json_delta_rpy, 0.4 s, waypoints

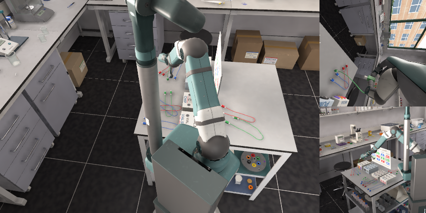R 488 564 294, 72 13 -68, -14 99 4, 2, tips 19 34 107, 20 56 108, 6 46 62. Base. Camera -366 -159 1173, 46 45 -76, 66 -75 -5

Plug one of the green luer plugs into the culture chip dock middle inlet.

{"arm": {"position": {"x": 6.3, "y": -69.0, "z": -81.5}, "rotation": {"roll": -0.3, "pitch": 0.1, "yaw": -4.0}, "grip": 0.00, "thumb": {"thumb_x": 0.2, "thumb_y": 11.0, "thumb_z": -6.0}, "index": {"index_x": 0.9, "index_y": -10.1, "index_z": -6.1}, "middle": {"middle_x": 0.0, "middle_y": -0.4, "middle_z": 0.4}}}
